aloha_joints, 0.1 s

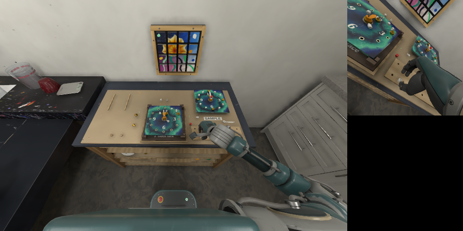R joints 10 52 -37 131 17 -75 53, 420 -164 866, 0 0 -100, 100 3 0, 24, tips 15 28 124, 24 68 125, 6 67 124, -10 40 65, -21 39 59. Torso joints 743. Base. Head 0 54. Camera 125 -4 1455, 59 0 -81, 0 -100 0
[0.166, 0.909, -0.645, 2.278, 0.302, -1.307, 0.933, 0.25, 0.015, 0.028, 0.124, 0.024, 0.068, 0.125, 0.006, 0.067, 0.124, -0.010, 0.040, 0.065, -0.021, 0.039, 0.059, 0.743, 0.000, 0.000, 0.000, -0.001, 0.941]

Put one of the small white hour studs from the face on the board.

[0.158, 0.899, -0.644, 2.273, 0.282, -1.317, 0.953, 0.29, 0.015, 0.025, 0.124, 0.024, 0.069, 0.126, 0.006, 0.068, 0.125, -0.010, 0.040, 0.066, -0.021, 0.039, 0.060, 0.743, 0.000, 0.000, 0.000, 0.000, 0.941]
